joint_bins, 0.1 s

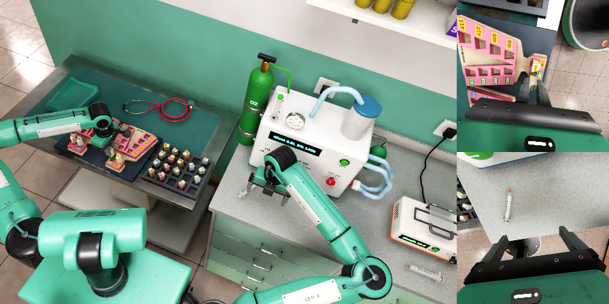R joints 105 55 -88 113 -77 100 -121, 512 -264 257, 0 0 -100, 0 -100 0, 110. L joints 93 66 -98 110 90 -85 -48, 530 367 104, -1 0 -100, -100 3 1, 15. Torso joints 529. Camera -79 -243 1248, 57 13 -81, 36 -93 11

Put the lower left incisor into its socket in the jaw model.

128 128 128 128 128 128 128 255 128 128 128 128 128 128 128 26 128
